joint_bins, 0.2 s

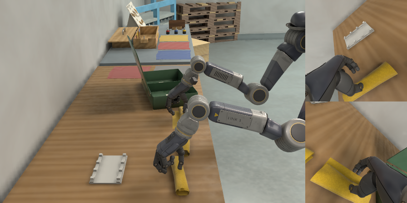R joints -16 44 13 73 -11 -85 3, 617 -126 879, -12 0 -99, 99 -1 -12, 36, tips 15 21 125, 24 73 125, 6 73 125, -10 40 66, -21 39 59. L joints 39 60 -47 59 38 -75 6, 642 355 890, -14 -1 -99, -99 -8 14, 36, tips 15 -21 124, 24 -72 126, 6 -72 125, -10 -40 66, -22 -39 60. Torso joints 564. Base. Camera 621 1350 1542, 7 -92 -38, -100 -6 -4

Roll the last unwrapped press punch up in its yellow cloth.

128 127 127 133 129 125 125 99 128 128 128 128 128 128 128 128 128 128 128 128 128 128 128 128 128 128 129 128 128 128 95 128 128 128 128 128 128 128 128 128 128 128 128 128 128 128 128 128 128 128
